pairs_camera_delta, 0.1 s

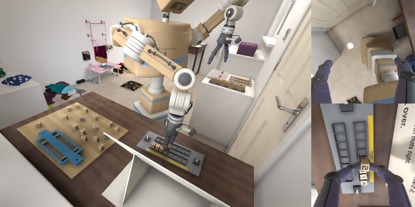R 59 183 621, -10 83 54, -55 41 -73, 11, tips 0 -10 145, 0 17 146. L 363 -249 833, -10 84 54, -84 22 -50, 126, tips 0 75 146, 0 -74 147. Base. Camera 1292, 10 -84 -54

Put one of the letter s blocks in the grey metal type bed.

R: position x=+15 y=+7 z=-1 rotation rx=+0.3 ry=-4.7 rz=-3.4 grip=-11 thumb thumb_x=+0 thumb_y=+27 thumb_z=-17 index index_x=+0 index_y=-42 index_z=-26 | L: position x=+0 y=+0 z=+0 rotation rx=+0.0 ry=+0.0 rz=+0.0 | base forward=+0 left=+0 turn_left=+0.0
